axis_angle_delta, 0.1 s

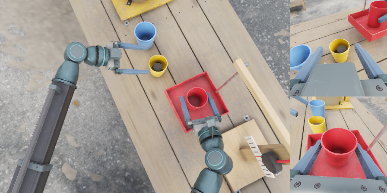R 883 -169 125, 77 44 -45, 50 -87 0, 80. L 952 47 130, 39 -82 -43, -90 -43 -1, 80. Camera 654 -69 939, 21 8 -97, 34 -94 0

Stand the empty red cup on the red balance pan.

right position: -2.1 -1.2 0.5; rotation: 0.36 -0.93 0.00 1.0
left position: 0.0 0.0 0.0
